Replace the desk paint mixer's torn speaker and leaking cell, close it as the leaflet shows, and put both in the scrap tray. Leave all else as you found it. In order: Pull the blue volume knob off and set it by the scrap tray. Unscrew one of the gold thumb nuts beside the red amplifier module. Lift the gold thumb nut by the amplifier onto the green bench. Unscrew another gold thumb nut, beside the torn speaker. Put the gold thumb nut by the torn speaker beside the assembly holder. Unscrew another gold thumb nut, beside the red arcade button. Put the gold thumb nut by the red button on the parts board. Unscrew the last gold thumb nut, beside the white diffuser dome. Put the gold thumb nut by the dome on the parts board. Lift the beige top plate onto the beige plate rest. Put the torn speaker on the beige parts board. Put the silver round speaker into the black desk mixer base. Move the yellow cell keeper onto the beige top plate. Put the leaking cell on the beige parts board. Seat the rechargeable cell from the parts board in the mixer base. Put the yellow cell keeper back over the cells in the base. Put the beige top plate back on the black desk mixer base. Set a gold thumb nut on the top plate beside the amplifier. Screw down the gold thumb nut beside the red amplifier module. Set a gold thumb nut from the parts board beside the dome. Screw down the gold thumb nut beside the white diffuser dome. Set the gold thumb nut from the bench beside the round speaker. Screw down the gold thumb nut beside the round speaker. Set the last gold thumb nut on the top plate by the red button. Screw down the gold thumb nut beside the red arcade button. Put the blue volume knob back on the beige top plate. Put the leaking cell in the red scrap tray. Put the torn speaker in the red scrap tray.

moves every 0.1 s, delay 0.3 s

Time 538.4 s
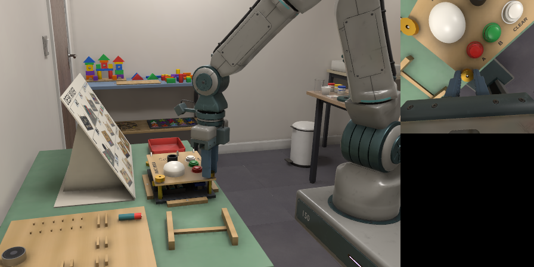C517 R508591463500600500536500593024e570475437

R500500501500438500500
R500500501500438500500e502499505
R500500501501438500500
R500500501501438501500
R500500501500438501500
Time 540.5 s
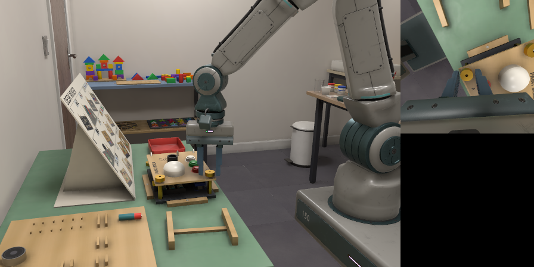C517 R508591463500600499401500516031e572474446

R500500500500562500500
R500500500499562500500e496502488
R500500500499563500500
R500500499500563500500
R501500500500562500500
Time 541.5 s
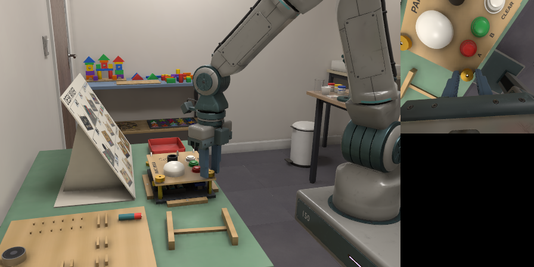C517 R508591463500600500574500567031e570475436

R500500501500562500500
R501499500500562500500e490515468
R500500500500562500500
R500500499500562500500
R500500500500563500500
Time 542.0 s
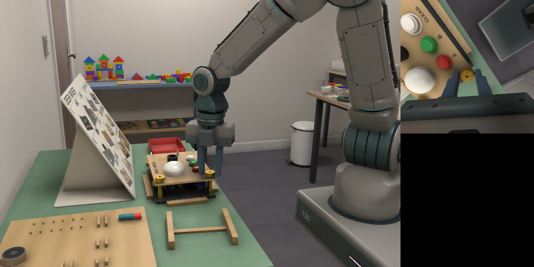C517 R509591463501600500593500462031e566480423

R500500500500554500469
R500501500500512500500
R500500500500467500500
R500500500500442500500
R500501500500437500500
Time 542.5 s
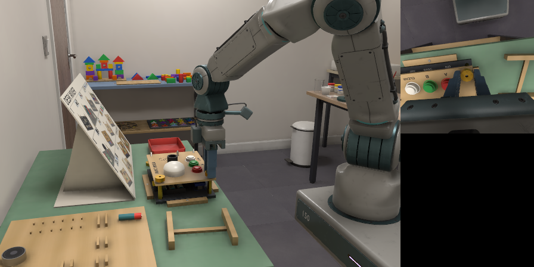C517 R508591463501600500517500401024e560490406

R500501500500437500500
R500501500500437500500e511485532
R500501500499437500500
R500501500499437500500
R500501500500437500500
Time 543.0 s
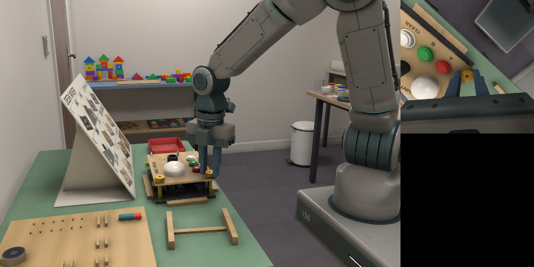C517 R508591463500600501592500462023e565481419

R500500501500437500500
R500500501500438500500
R500500501500438500500e503497514
R500500500500438500500
R500500500500437500500
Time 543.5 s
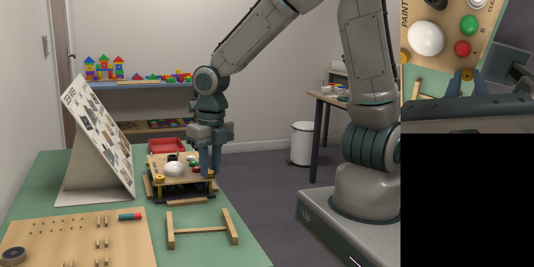C517 R508591463500600500574500567023e570476434

R500500500500437500500
R500500501500437500500
R500500501500438501500
R500500501500438501500
R500500501501438500500
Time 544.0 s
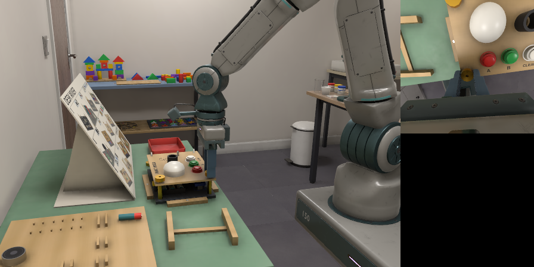C517 R508591463501600499471501596023e571474441

R500500501501437500500
R500500501501437500500
R500500501500437501500
R500500501500438501500
R500500501500442501500
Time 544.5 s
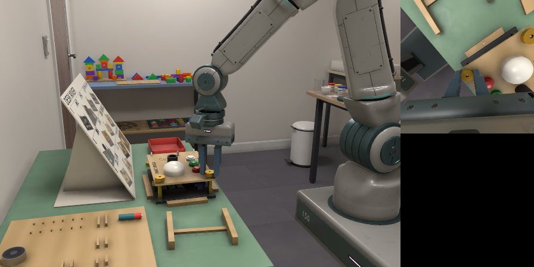C517 R508591463501600499401501516023e572474446

R500500501501462500500
hold
R500500501500498500500
hold
hold
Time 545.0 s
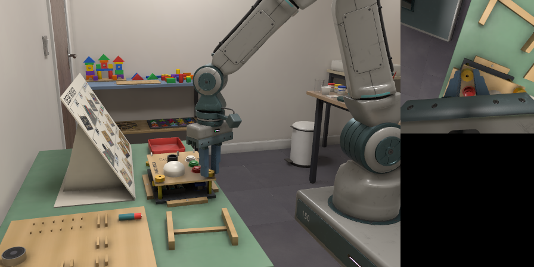C517 R508591463501600500426500433023e572473449

R500500500500525500510e499500494
R500500500500550500507
R500500500500563500500
R500501500500563500500
R500500500500563500500
R500500500500563500500
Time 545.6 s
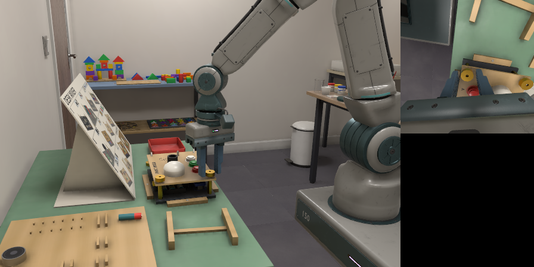C517 R508591463501600500408501460033e572474447

R500500500500563500500
R500500500500562500500e497501489
R500500500500562500500
R500500500499562500500
R500500500499563500500
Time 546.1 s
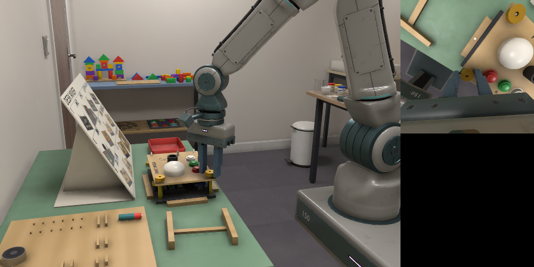C517 R509591463500600500418500558030e572474444

R500500500500563500500
R500500499500563500500e497504485
R500500500500562500500
R500500500500562500500
R500500500499562500500
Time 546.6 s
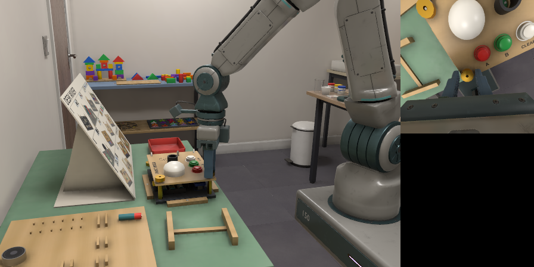C517 R508591463500600500527500596030e571474439

R500500500499563500500e493507477
R500500500500563500500
R500500500500562500500
R501500500500562500500
R500500500500562500500
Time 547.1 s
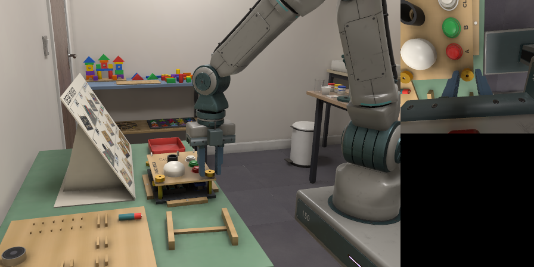C517 R508591463500600500596500528030e568477429

R500501499500562500500e486521464
R500500500500562500500
R500500500500554500469
R500500500500513500500
R500500501500467500500
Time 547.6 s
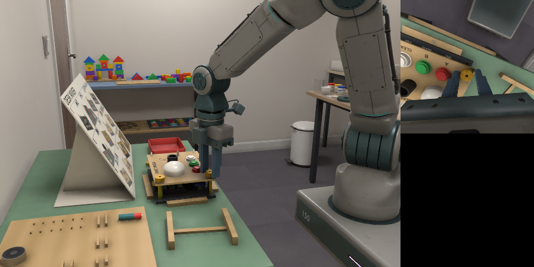C517 R508591462500600500558500419030e563485413

R500501500500442500500
R500501500500437500500
R500501500500436500500
R500501500500436500500
R500501500500437500500
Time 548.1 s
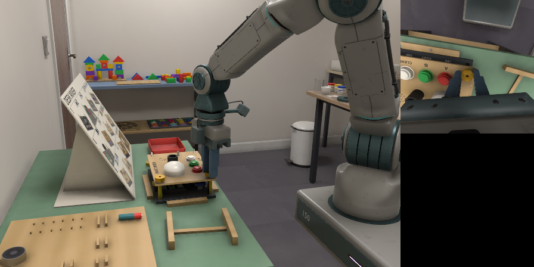C517 R508591463500600500557500418023e563485413

R500501500500437500500e507491526
R500501500500437500500
R500501500500437500500
R500501500500438499500
R500501500500438499500
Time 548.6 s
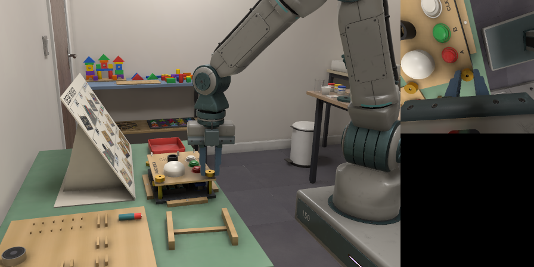C517 R508591463500600500598500517023e569477429

R500500500500437500500
R500500500500437500500
R500500500500438500500
R500500500500438500500
R500500500500437500500
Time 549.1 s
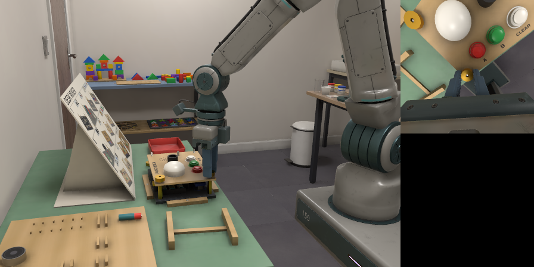C517 R509591463500600500527500596023e571474439

R500500500500437500500
R500500500500437500500e501500504
R500500500500438500500
R500500500500438501500
R500500500500437501500
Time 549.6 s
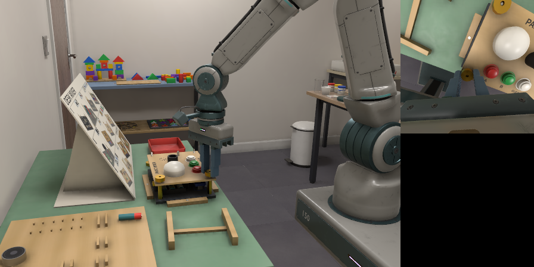C517 R509591463501600499425501566023e572474445

R500500500501437500500
R500500500501441500500
R500500500500462500500
hold
hold
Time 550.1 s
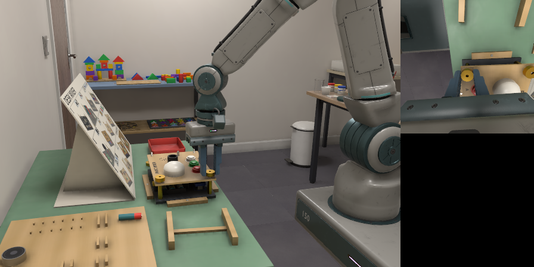C517 R509591463501600500408501461023e572474447

hold
R500500500500525500510
R500500500500550500508
R500500500500562500500
R500500500500562500500
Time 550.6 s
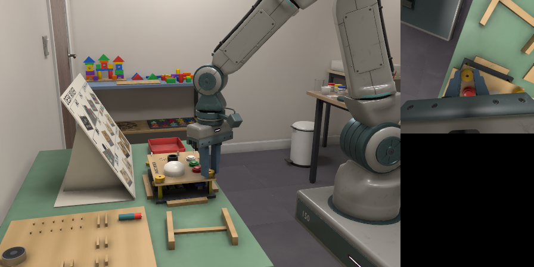C517 R509591463501600500426501433023e573473448

R500500500500563500500e498501491
R500500500499563500500
R500501500500562500500
R500500500500562500500
R500500500500563500500
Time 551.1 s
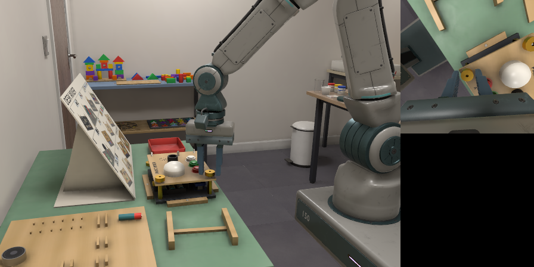C517 R509591463501600500404501527031e572474446

R500500500500563500500e498501489
R500500500500562500500
R500500499499562500500
R500500500499563500500
R500500501500563500500e496504483
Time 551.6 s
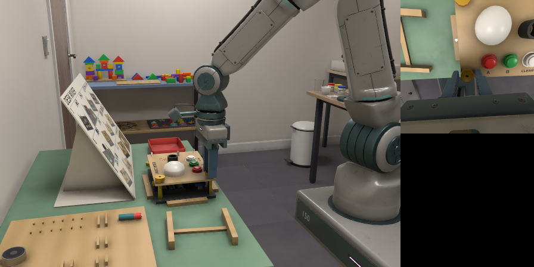C517 R509591463500600500483500599031e571474441

R500500500500562500500
R500500499500562500500
R500500500500562500500
R500500500500562500500e492508474
R500500500500563500500
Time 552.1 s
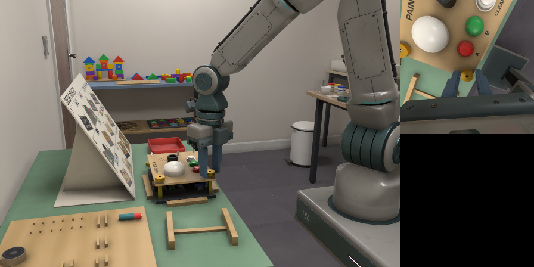C517 R508591463500600500581500558031e570476434

R500500500500563500500
R500501500500562500500
R500500500500562500500
R500500500500562500500
R500500500500554500469
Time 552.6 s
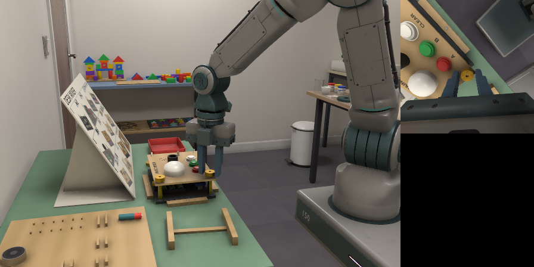C517 R508591463501600500587500451031e566480421

R500500500500513500500
R500500500500467500500
R500500500500442500500
R500500500500437500500e513481533
R500500500500437500500
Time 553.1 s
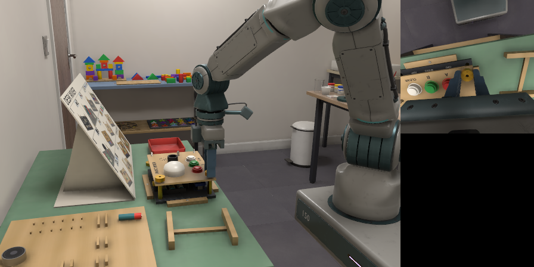C517 R508591463501600500521500402023e561488408

R500500500499437500500
R500500500499437500500
R500500500500437500500
R500500500500438500500
R500500500500438500500
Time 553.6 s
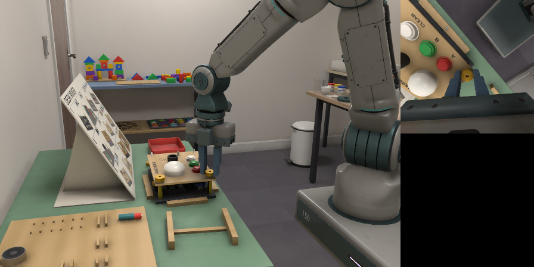C517 R508591463501600500596500473023e567479424

R500500500500438500500
R500500500500437500500
R500500500500437500500e502498510
R500500500500438500500
R500500500500438500500
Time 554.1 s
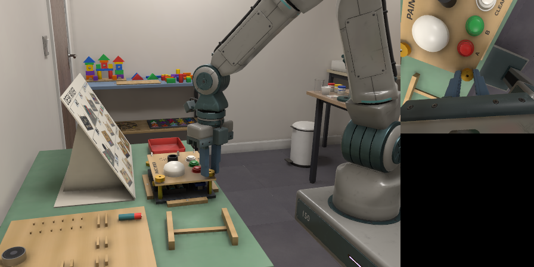C517 R509591463500600500566500575023e571475437

R500500500500438500500
R500500500501437500500
R500500500500437500500
R500500500500437500500
R500500500500438500500
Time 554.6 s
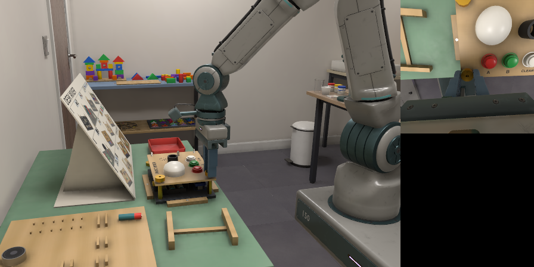C517 R509591463500600500461501592023e572474442

R500500500500438500500
R500500500500437501500
R500500500500437501500
R500500500500442500500
R500500500500462500500
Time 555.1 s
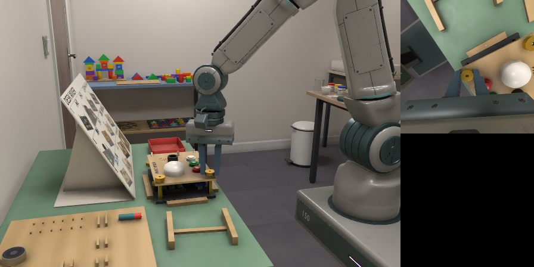C517 R509591463501600499400501505023e572473447

hold
hold
hold
R500500500500524500510
R500500500500549500508e499501492
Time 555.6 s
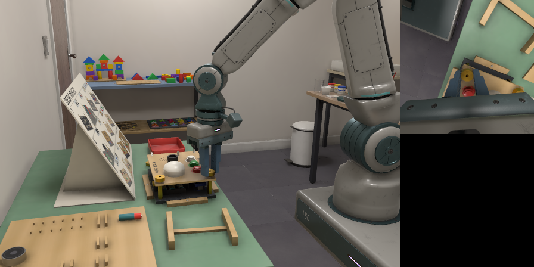C517 R509591463501600499426500433023e573473449

R500500500500561500500
R500500499500561500500
R500500500500561500500
R500500500500561500500
R500500500500561500500
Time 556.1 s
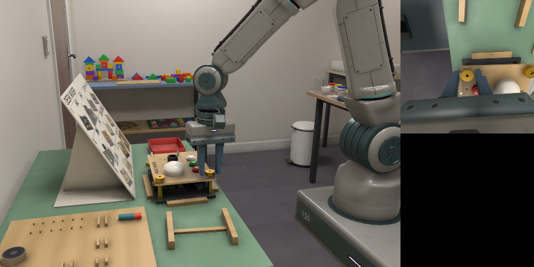C517 R508591462501600499402500481031e572474447

R500500500500561500500
R500500501500561500500
R500500500499561500500e496502489
R500500500499561500500
R500500500500561500500
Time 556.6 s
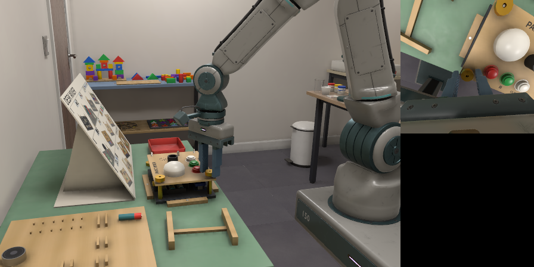C517 R508591462500600500438500579031e572474444

R500501501500561500500
R500500500500561500500
R500500499499561500500
R500500500499561500500e495505481
R500500500500561500500
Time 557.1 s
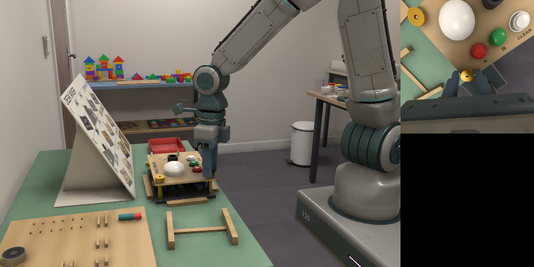C517 R508591463500600500542500591031e571475438

R500500500500561500500
R500500500500561500500
R500500501500561500500
R500500499500561500500
R500500500500553500469e490515471
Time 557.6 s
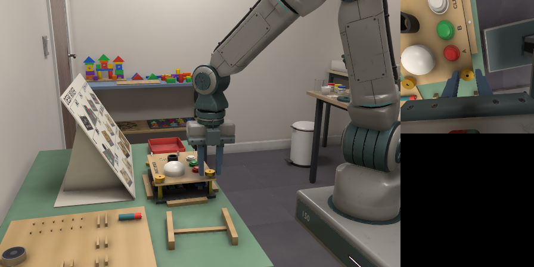C517 R508591462500600500600500504031e569477429

R500500500500512500500
R500500500500468500500
R500500500499443500500
R500500500500438500500
R500500500500438500500
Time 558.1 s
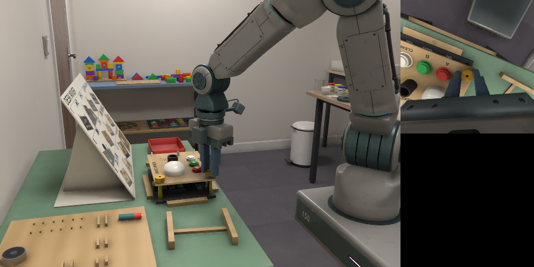C517 R508591463501600501570500428023e565482417

R500500500500439500500
R500500500500439500500
R500500500500439500500e503495516
R500500500500439500500
R500500500500439500500
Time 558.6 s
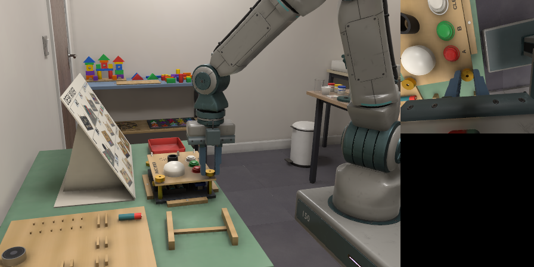C517 R508590463500600500597500525023e570476432

R500500500500439500500
R500500500500439500500
R500500500500439500500
R500500500500438500500
R500500500500438500500
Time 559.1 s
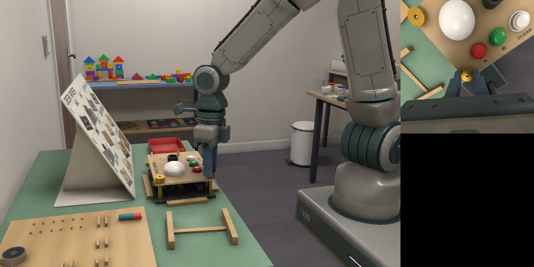C517 R508590463500600500522500598023e571474440

R500500500501439500500
R500500500501439500500
R500500500500439500500
R500500500500439500500
R500499500500439500500
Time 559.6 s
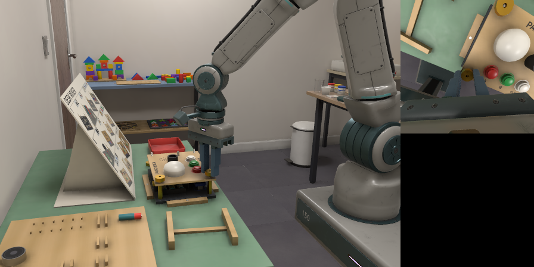C517 R509590463501600500423501563023e572473445

R500498500500439500500e503500502
R500497500500443501500
R500498500500463501500
R500499501500485500500
hold
